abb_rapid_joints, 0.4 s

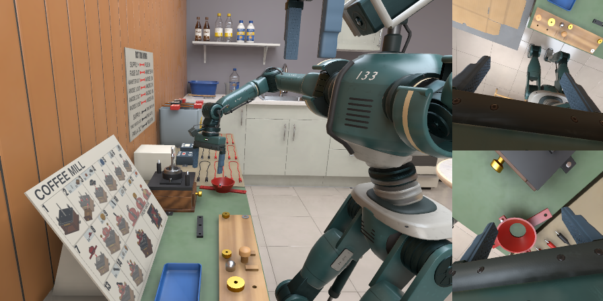R joints 105 76 -126 104 -89 61 -23, 416 -394 858, 9 10 -99, 75 -66 0, 101. L joints 145 53 -104 101 -51 113 -128, 350 261 1248, 0 0 -100, 0 -100 0, 110. Torso joints 389. Base. Camera 533 688 1224, -16 -95 -26, -99 16 3
T_ROB_R: MoveAbsJ [104.6,76.1,-125.6,104.4,-88.9,60.9,-22.7], vmax, fine, tool0;
T_ROB_R: g_MoveTo 100.8;
T_ROB_L: MoveAbsJ [145.0,52.9,-104.1,100.7,-51.1,113.1,-128.2], vmax, fine, tool0;
T_ROB_L: g_MoveTo 110.0;
Set_torso [388.9];
Set_base [0.0,0.0,0.0];

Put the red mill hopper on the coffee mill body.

T_ROB_R: MoveAbsJ [101.5,81.4,-125.9,112.1,-98.1,66.4,-16.1], vmax, fine, tool0;
T_ROB_R: g_MoveTo 103.5;
T_ROB_L: MoveAbsJ [145.1,52.7,-104.1,100.3,-51.1,113.4,-128.3], vmax, fine, tool0;
Set_torso [387.0];
